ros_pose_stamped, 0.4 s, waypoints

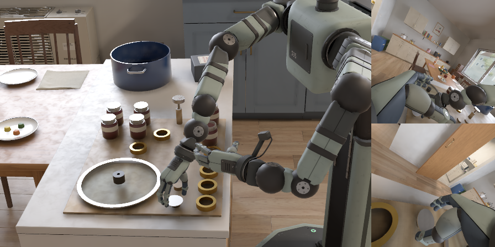R 579 162 838, 6 3 -100, 88 47 6, 60, tips 12 3 104, 20 76 106, 5 76 105, -8 34 55. L 483 267 1052, -16 -98 -14, -99 17 -1, 81, tips 13 10 103, 18 -89 104, 3 -89 105, -11 -90 102. Base. Camera 847 1395 1792, -21 -84 -49, -96 27 -5
right_pose: {position: {x: 0.5788, y: 0.1622, z: 0.8382}, orientation: {x: 0.514, y: 0.857, z: 0.026, w: 0.017}}
right_gripper: {position: 0.0605}
right_thumb: {thumb_x: 0.0125, thumb_y: 0.0030, thumb_z: 0.1043}
right_index: {index_x: 0.0198, index_y: 0.0763, index_z: 0.1057}
right_middle: {middle_x: 0.0050, middle_y: 0.0760, middle_z: 0.1055}
right_ring: {ring_x: -0.0083, ring_y: 0.0339, ring_z: 0.0552}
left_pose: {position: {x: 0.4828, y: 0.2668, z: 1.0520}, orientation: {x: 0.486, y: -0.578, z: 0.425, w: 0.499}}
left_gripper: {position: 0.0806}
left_thumb: {thumb_x: 0.0126, thumb_y: 0.0103, thumb_z: 0.1033}
left_index: {index_x: 0.0177, index_y: -0.0890, index_z: 0.1043}
left_middle: {middle_x: 0.0034, middle_y: -0.0895, middle_z: 0.1053}
left_ring: {ring_x: -0.0106, ring_y: -0.0901, ring_z: 0.1021}
base: {forward: 0.0000, left: 0.0000, turn_left: 0.000}

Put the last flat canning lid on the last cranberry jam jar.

right_pose: {position: {x: 0.5792, y: 0.1614, z: 0.8271}, orientation: {x: 0.515, y: 0.856, z: 0.026, w: 0.017}}
right_gripper: {position: 0.0505}
right_thumb: {thumb_x: 0.0125, thumb_y: 0.0086, thumb_z: 0.1043}
right_index: {index_x: 0.0198, index_y: 0.0704, index_z: 0.1057}
right_middle: {middle_x: 0.0049, middle_y: 0.0719, middle_z: 0.1050}
right_ring: {ring_x: -0.0083, ring_y: 0.0339, ring_z: 0.0553}
left_pose: {position: {x: 0.4830, y: 0.2667, z: 1.0519}, orientation: {x: 0.486, y: -0.578, z: 0.424, w: 0.499}}
